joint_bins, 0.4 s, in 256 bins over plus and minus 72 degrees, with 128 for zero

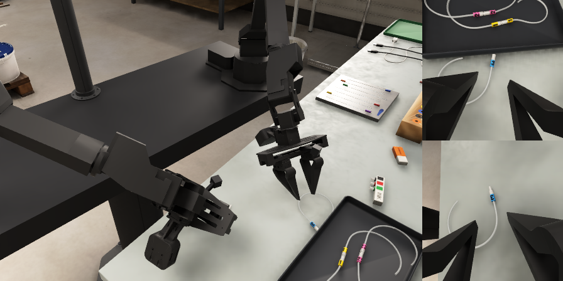R joints 41 40 77 39 53 96, 413 -26 49, -14 55 -83, 97 24 0, 36. L joints 41 28 97 146 -25 53, 505 148 60, 56 -17 -81, -27 -96 1, 36. Camera 729 -308 572, -58 52 -63, 66 75 0

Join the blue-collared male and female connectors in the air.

129 131 125 128 128 129 96 128 132 124 128 128 128 96
